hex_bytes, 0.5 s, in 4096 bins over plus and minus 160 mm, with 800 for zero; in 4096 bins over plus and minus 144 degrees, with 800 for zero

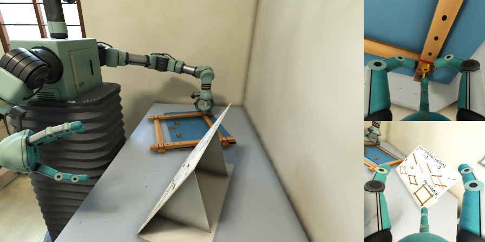R -245 256 427, 91 7 41, 41 4 -91, 142, tips 0 -82 147, 71 41 147, -71 41 147. L 147 461 1179, 0 100 0, -85 0 52, 42, tips 0 29 133, 25 -15 133, -25 -15 133. Base. Camera 500, 1 41 91, 100 -1 0

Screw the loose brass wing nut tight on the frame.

8008008008008008000008008008008008008008008008007FD7FD8017FF7FF7F1B6C8007D67F67E680E80081A80D801800800800
